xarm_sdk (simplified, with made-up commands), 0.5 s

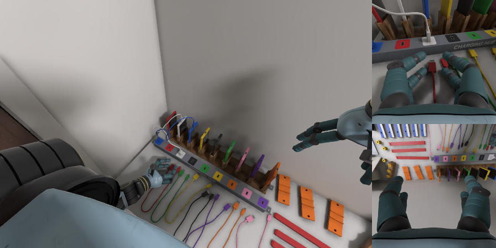R 453 -110 427, 0 0 -100, 0 100 0, 112, tips 19 -66 131, 19 66 131, -19 66 131, -19 -66 131. L 365 304 27, 91 -17 -37, -19 -98 0, 30, tips 19 23 131, 19 -23 131, -19 -23 131, -19 24 131. Base. Camera 114 44 771, 52 36 -78, 57 -82 0
right.set_servo_cartesian([452.6, -110.1, 426.9, -179.9, 0.0, 180.0])
right.set_gripper_position(850)
right.move_thumb(18.6, -65.9, 131.2)
right.move_index(18.6, 65.7, 131.2)
right.move_middle(-18.6, 65.7, 131.2)
right.move_ring(-18.6, -65.7, 131.2)
left.set_servo_cartesian([364.6, 303.5, 27.2, -179.4, -68.6, -11.3])
left.set_gripper_position(226)
left.move_thumb(18.6, 23.1, 130.9)
left.move_index(18.6, -22.8, 131.2)
left.move_middle(-18.6, -22.8, 131.0)
left.move_ring(-18.6, 23.5, 131.3)
base.move(0.0, 0.0, 0.0)

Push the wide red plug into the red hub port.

right.set_servo_cartesian([453.1, -110.2, 426.8, -179.9, 0.0, 180.0])
left.set_servo_cartesian([370.8, 305.8, 27.6, -179.1, -68.5, -11.5])
left.set_gripper_position(130)
left.move_thumb(18.6, 13.1, 130.9)
left.move_index(18.6, -17.8, 131.2)
left.move_middle(-18.6, -17.8, 131.0)
left.move_ring(-18.6, 13.7, 131.2)
